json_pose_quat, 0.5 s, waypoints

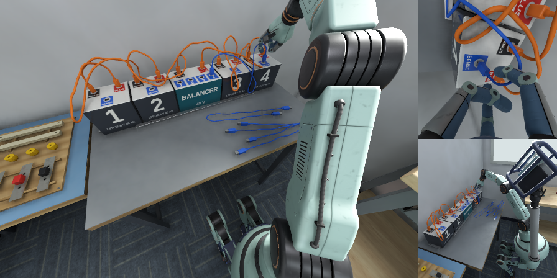R 608 -340 175, 46 -11 -88, 85 -22 48, 33, tips 0 28 102, 19 10 147, -20 12 147. Base. Camera 87 180 448, 54 -24 -81, -41 -91 0
{"arm": {"position": [0.608, -0.340, 0.175], "rotation": [0.190, 0.765, 0.595, 0.155], "gripper": 0.033, "thumb": [0.000, 0.028, 0.102], "index": [0.019, 0.010, 0.147], "middle": [-0.020, 0.012, 0.147]}, "base": [0.000, 0.000, 0.000]}

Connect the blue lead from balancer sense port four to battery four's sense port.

{"arm": {"position": [0.608, -0.340, 0.178], "rotation": [0.173, 0.773, 0.595, 0.133], "index": [0.020, 0.011, 0.147], "middle": [-0.020, 0.012, 0.148]}}
